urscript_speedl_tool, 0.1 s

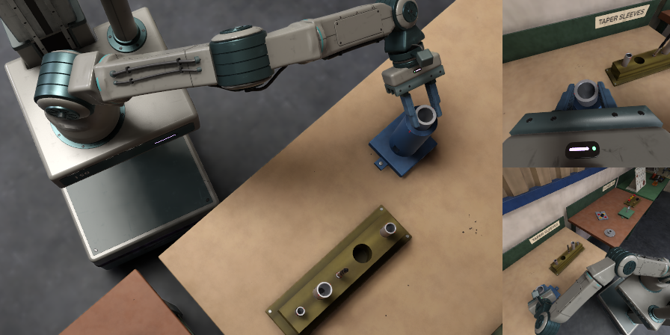R 373 1271 450, 37 56 -74, -89 -1 -45, 43. Camera 1478, 1 97 26, 100 -1 0

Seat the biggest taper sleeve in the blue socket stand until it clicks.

speedl(in_tool([-0.017, 0.004, 0.011, 0.00, 0.00, 0.00]), a=5)
rq_move(180)
